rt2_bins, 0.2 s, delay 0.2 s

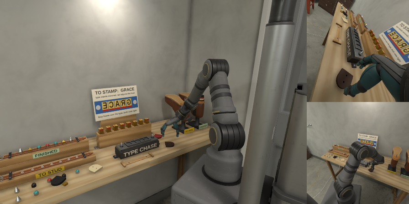R 414 -188 65, 0 0 -100, 84 54 0, 68, tips 13 -1 104, 18 79 106, 3 80 105. Base. Camera -108 665 527, 58 -77 -26, -79 -61 2

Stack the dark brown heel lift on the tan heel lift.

0 128 128 128 128 128 128 40 128 128 128 128 128 128 128 128 128 128 128 128
